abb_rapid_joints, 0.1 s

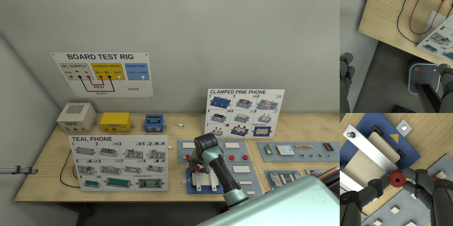R joints -8 5 102 5 -94 -27, 370 -262 59, 0 0 -100, 88 47 0, 18, tips 0 -18 145, 12 17 146, -12 17 146. L joints 11 49 113 52 -105 108, 466 408 309, 18 0 -98, 0 -100 0, 126, tips 0 75 145, 12 -74 147, -12 -74 147. Torso joints 879. Base. Head -20 49. Camera 125 -25 833, 62 -22 -76, -34 -94 0
T_ROB_R: MoveAbsJ [-8.4,5.1,102.0,5.1,-93.8,-26.7], vmax, fine, tool0;
T_ROB_R: g_MoveTo 17.9;
T_ROB_R: Set_thumb [0.0,-17.8,144.9];
T_ROB_R: Set_index [11.5,17.2,146.0];
T_ROB_R: Set_middle [-11.5,17.1,146.1];
T_ROB_L: MoveAbsJ [10.6,49.3,113.1,51.8,-105.2,107.9], vmax, fine, tool0;
T_ROB_L: g_MoveTo 126.1;
T_ROB_L: Set_thumb [0.0,75.1,145.4];
T_ROB_L: Set_index [11.5,-74.1,146.5];
T_ROB_L: Set_middle [-11.5,-74.1,146.5];
Set_torso [879.4];
Set_base [0.0,0.0,0.0];
Set_head [-19.9,49.1];

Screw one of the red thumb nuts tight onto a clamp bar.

T_ROB_R: MoveAbsJ [-8.4,4.9,102.1,5.0,-93.9,3.2], vmax, fine, tool0;
T_ROB_R: g_MoveTo 2.8;
T_ROB_R: Set_thumb [0.0,-5.7,140.8];
T_ROB_R: Set_index [11.5,9.2,144.0];
T_ROB_R: Set_middle [-11.5,8.1,143.0];
Set_base [0.0,-0.2,0.0];
Set_head [-19.8,49.1];
